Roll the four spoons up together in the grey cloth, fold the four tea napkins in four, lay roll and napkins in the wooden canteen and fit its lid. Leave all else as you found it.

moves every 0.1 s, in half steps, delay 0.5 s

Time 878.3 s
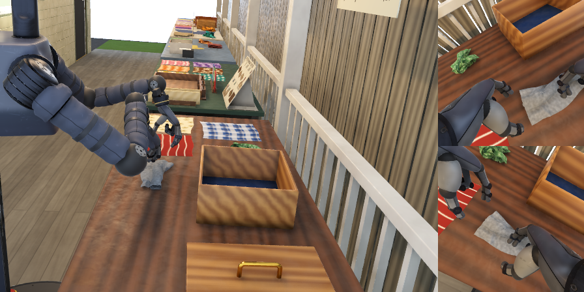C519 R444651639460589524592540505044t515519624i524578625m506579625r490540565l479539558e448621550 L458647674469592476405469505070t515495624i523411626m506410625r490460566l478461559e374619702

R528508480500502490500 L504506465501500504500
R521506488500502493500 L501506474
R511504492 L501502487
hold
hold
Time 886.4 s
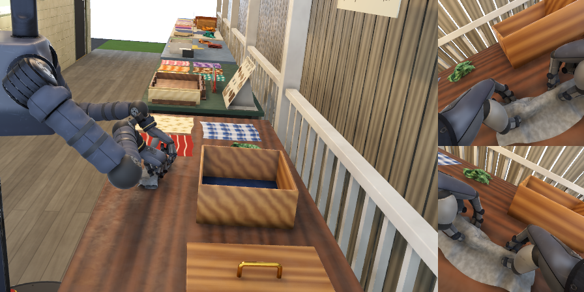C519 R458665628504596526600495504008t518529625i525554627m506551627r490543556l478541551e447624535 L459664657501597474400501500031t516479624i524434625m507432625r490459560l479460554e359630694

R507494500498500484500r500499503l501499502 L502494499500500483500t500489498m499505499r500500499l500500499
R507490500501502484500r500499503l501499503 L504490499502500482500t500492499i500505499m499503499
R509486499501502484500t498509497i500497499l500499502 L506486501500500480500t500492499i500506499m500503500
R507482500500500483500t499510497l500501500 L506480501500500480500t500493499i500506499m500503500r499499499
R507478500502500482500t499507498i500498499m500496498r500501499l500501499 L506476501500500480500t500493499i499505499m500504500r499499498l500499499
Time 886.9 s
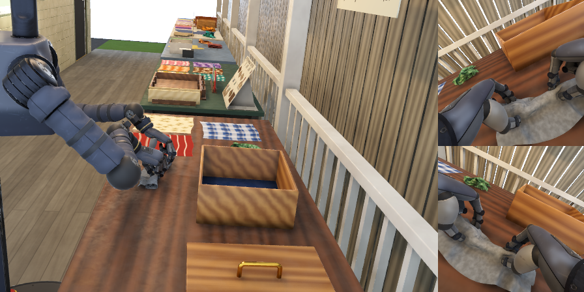C519 R458664628515595527598483504006t518530625i524551626m506552627r490543556l478541551e446625535 L459664657511596474401512500030t516478624i523435625m507432625r490459560l479460554e354631693

R507476500502500482500e509490506 L504476499499500478500t501492498i499505499m500505499
R507476500500500480500t500509498i499497500m499495498r500501498l500500499e510488507 L506476498499500478500t501493498i499505499m500505499r500499498l500499498
R507476500500500480500t500511497m499495497r500500498l500500499 L507478500500500480500t500494498i500504499m500504499
R507478500500500483500t500513496i499496499m499493497l500500498 L507478500500500480500t499506503i501498502m500499502r500502509l501502507
R504488499500500490500t501515495i498495498m499492496 L503488498t499506503i501499502m500501502
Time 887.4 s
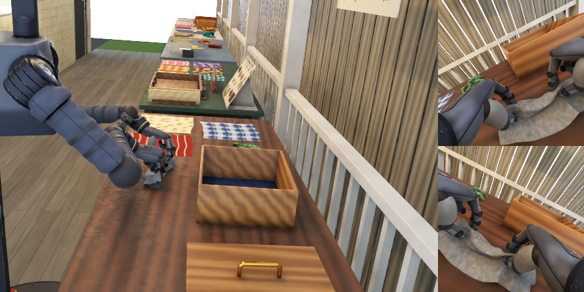C519 R460661628528592527595470504000t517534624i523548625m506549625r490542559l478541554e447625537 L461660657526593474404527500014t516468623i523442625m506437624r490458559l479460553e348632692

Rt501516495i498495498r500501499 L502496499499500496500t499504503i501500502r500502508
R502500499m499492496 Lt500498501i501504500m500504500
Ri499495498 Lt500496501i500504500m500504501
Lt500495500m500504500
R498498501 Lt500495500m500505500
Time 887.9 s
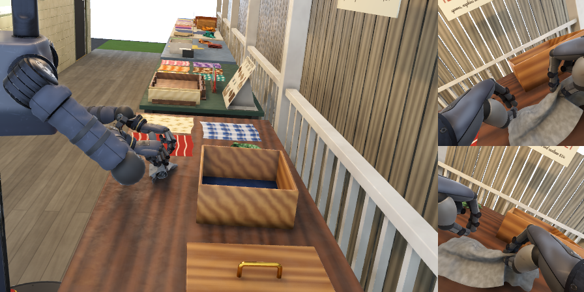C519 R463654628545585528588452504000t515534625i523547625m507550626r490542557l478541552e448623538 L463653657545585474412547500004t516463622i523446625m506442624r490459561l479460555e344633691

Lt500495500
L499498498t500500499i500500499m500499500
L502498496499502506500t500511501i502489502m501487502
Ri498495498m499492496 L503496493497502510500t500527501i502472502m501477501
L503496493498502511500t500533500i501469501m500469500
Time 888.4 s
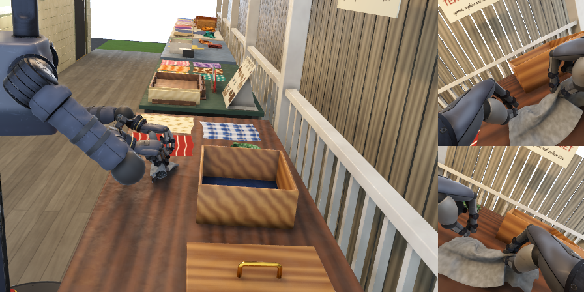C519 R463654628545585528588452504000t515534625i523547624m506549626r490543556l478541551e449623538 L464653657546585474412547500000t515461624i524449626m506447625r490460566l479461559e343633691

L501496492498502511500i499478499
L501494492498502511500i498485498m500484499
Rm499492496 L501496492498502511500i499492498
L503496493497502510500
L503496493497502510500
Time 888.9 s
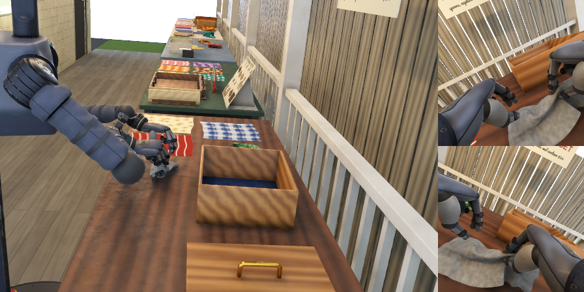C519 R463654628545585528588452504000t515534625i523547624m506549626r490543556l478541551e449623538 L464652656542587473410543500028t515475626i526432628m507433627r490460566l479461559e345632691

L503496493498502511500
L503496493498502511500
L501496492498502511500
L501498492498502511500
L503500490498504511500
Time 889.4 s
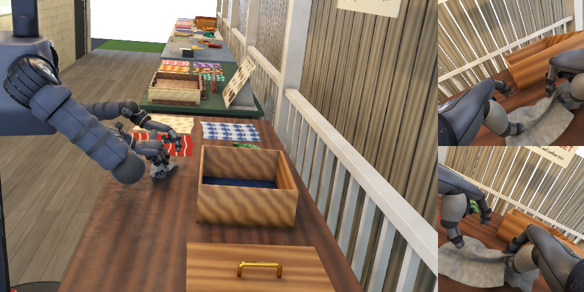C519 R463654628545585528588452504000t515533625i523547624m506549625r490543556l478541551e449623538 L464651654533590470406535501067t515494624i524413625m507412626r490460566l479461559e350631693

L503500490498504511500
L503504490498502511500
L503506490499502513500
L500508490499502513500
L501508492498500511500
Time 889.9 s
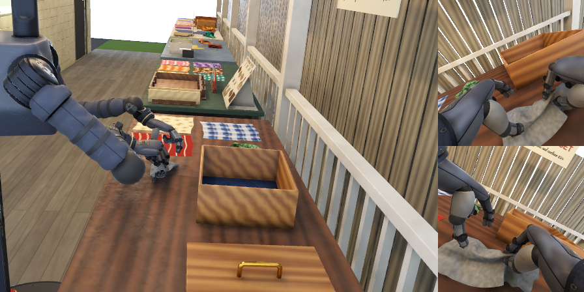C519 R463654628545585528588452504000t515533625i523547624m506549625r490543556l478541551e449623538 L464651652521592468403523503067t515495624i524412625m507412626r490460566l479461559e356630694

L501512492499500508500
L501516492500502507500
L501522494499502506500
L502522499500500503500
L500524500
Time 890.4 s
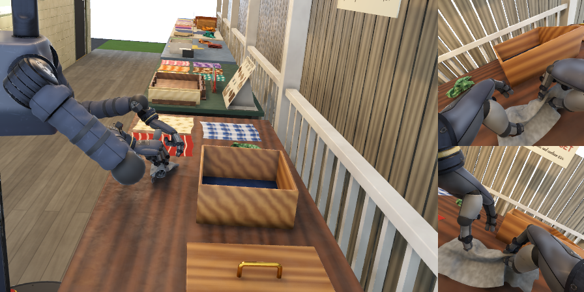C519 R463654628545585528588452504000t515533625i523547624m506549625r490543556l478541551e449623538 L464652649510594466401512505067t515495624i524412625m507412626r490460566l479461559e362630694

L498524501
L499524498
L500524500
L500522500
L499518498
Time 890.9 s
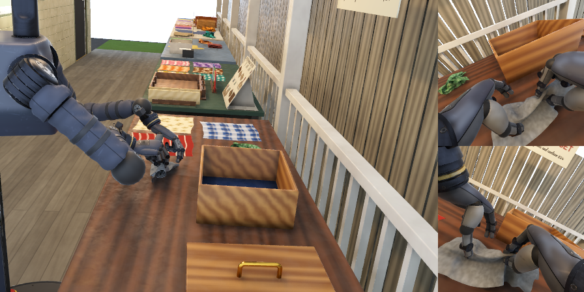C519 R463654628545585528588452504000t515533625i523547624m506549625r490543556l478541551e449623538 L465658648505594466400507505067t515495624i524412625m507412626r490460566l479461559e364631692

hold
L500502500
hold
hold
Lt500494500i500506500m500505500
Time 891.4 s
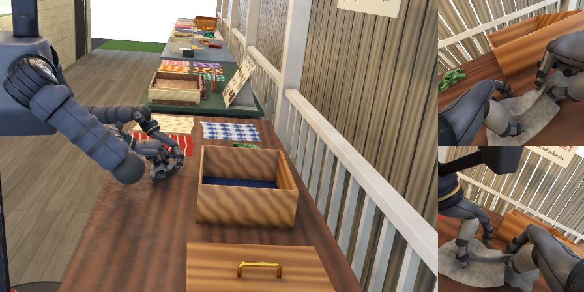C519 R463654628545585528588452504000t515533625i523547624m506549625r490543556l478541551e449623538 L465664648505594466400507505067t515495624i524412625m507412626r490460566l479461559e363632691

L500500497500500503500
Lt500494500i500506500m500505500
L500502497t500495500i500505500m500505500
L500502500500500503500t500496500i500505500m500505500
L500502500t500496500i500505500m500506500
L500500500501500502500t500496500i500505500m500506500
L500500500501500502500t500496500i500505500m500506500
